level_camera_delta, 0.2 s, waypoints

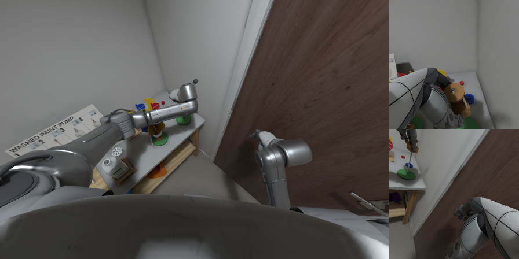R 291 579 263, 0 100 0, 8 0 100, 104, tips 9 -10 133, 25 112 135, 7 113 135, -11 113 131. L -91 616 625, 16 91 37, 91 1 -41, 41, tips 14 -21 134, 26 -78 136, 7 -78 135, -11 -46 60. Base. Head 5 57. Camera 1599, 0 84 54, 100 0 0

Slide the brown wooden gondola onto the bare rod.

R500500500500500500500 L500514500500500500485t501478495i499511498m499510497r500500501 B500500500
